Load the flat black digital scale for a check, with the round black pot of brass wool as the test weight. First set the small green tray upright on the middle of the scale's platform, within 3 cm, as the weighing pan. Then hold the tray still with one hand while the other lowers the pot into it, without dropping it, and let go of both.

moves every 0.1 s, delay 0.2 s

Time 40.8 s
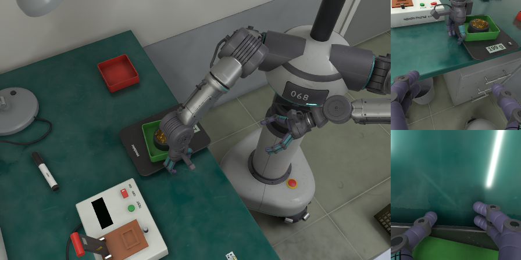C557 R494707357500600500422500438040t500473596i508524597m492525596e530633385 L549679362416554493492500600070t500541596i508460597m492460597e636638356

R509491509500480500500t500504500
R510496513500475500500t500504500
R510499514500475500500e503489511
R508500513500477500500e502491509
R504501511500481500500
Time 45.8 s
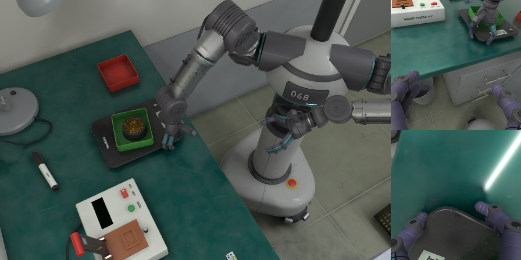C557 R490707377500600500453500412050t500467596i508524597m492534597e522625397 L549679362416554493492500600070t500541596i508460597m492460597e637638356

R486500503t500502500i500504500m500498500
R488499503t500502500
R492499502i500502500m500499500
hold
hold
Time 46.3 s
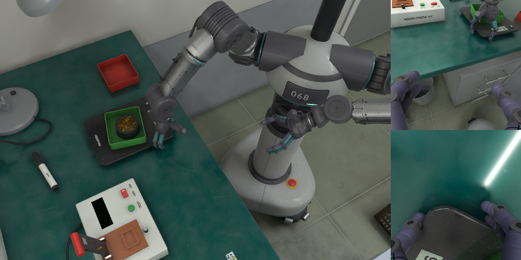C557 R484708378500600500453501412057t500464596i508530597m492534597e518626398 L549679362416554493492500600070t500541596i508460597m492460597e637638356

Rt500502501i500501500
Rt500501500m500499500
R504498499t500501500m500499500
R509496498t500500499m500501500
R512486497t500499500
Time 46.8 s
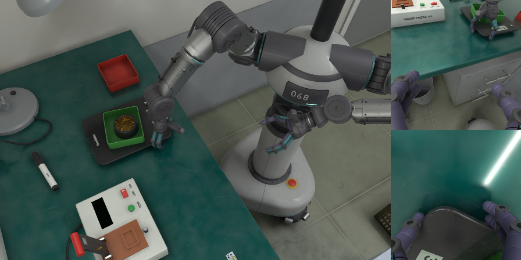C557 R483708378500600500453500412058t500464596i508531597m492534597e518626398 L549679362416554493492500600070t500541596i508460597m492460597e636638356

R513475496t500497500i500505500m500504500
R517466496t500494500i500509500m500507500
R521461496t500493500i500511500m500509500e533485510
R522462495e532488510
R520467495e527492510
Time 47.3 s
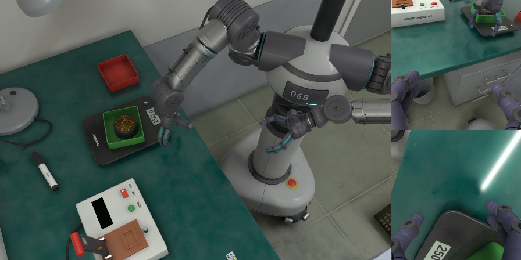C557 R489698377500600500453500412064t500461596i508535597m492537597e526621400 L549679362416554493492500600070t500541596i508460597m492460597e637638356

R516474496m500501500e520494508
R512481498e515496506
R507489499
hold
hold
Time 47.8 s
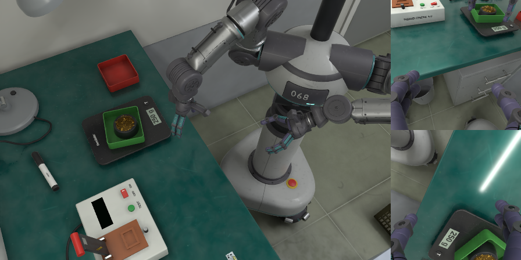C557 R499681375500600500453500412076t500456596i508543597m492543597e540616405 L549679362416554493492501600070t500541596i508460597m492460597e637638356

hold
hold
hold
hold
hold
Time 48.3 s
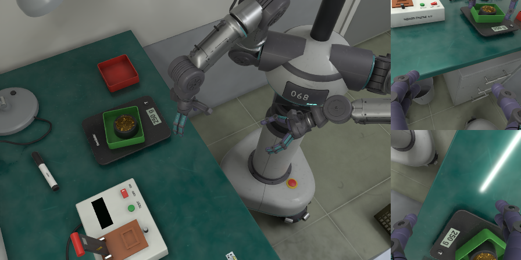C557 R499681375500600500453500412076t500456596i508543597m492543597e540616405 L549679362416554493492501600070t500541596i508460597m492460597e637638356

hold
hold
hold
hold
hold
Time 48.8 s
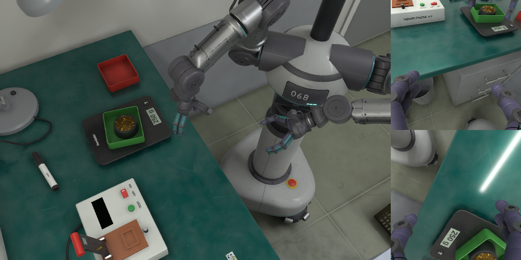C557 R499681375500600500453500412076t500456596i508543597m492543597e540616405 L549679362416554493492501600070t500541596i508460597m492460597e637638356

done
